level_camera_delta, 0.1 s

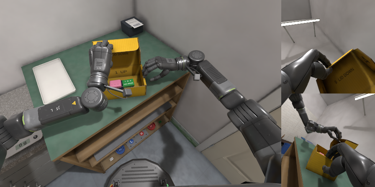R 34 452 414, -72 68 -14, -68 -73 -5, 32, tips 15 23 124, 21 70 125, 5 70 125, -13 70 122, -27 72 109. L -125 327 445, -1 35 94, -10 93 -35, 3, tips 16 -39 123, 20 -57 126, 4 -59 127, -12 -54 123, -27 -54 109. Base. Head -2 52. Camera 1366, -1 82 58, 100 1 0

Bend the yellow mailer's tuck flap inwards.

R501513498498500496485t500500500i500499501m500481494r500500500l500500500 L501508498493501499497t501491497i500507498m500506498r500502499l500500500 B500500500
